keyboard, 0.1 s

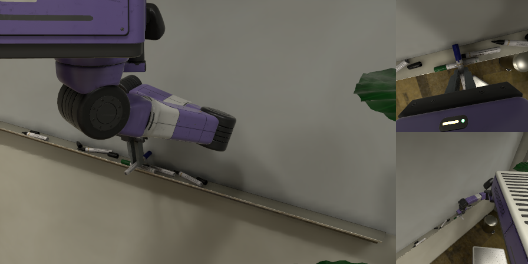R -174 650 1471, 10 98 16, 87 0 -50, 14. Camera 1548, 2 34 94, 100 -4 0

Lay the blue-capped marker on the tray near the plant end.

> x14
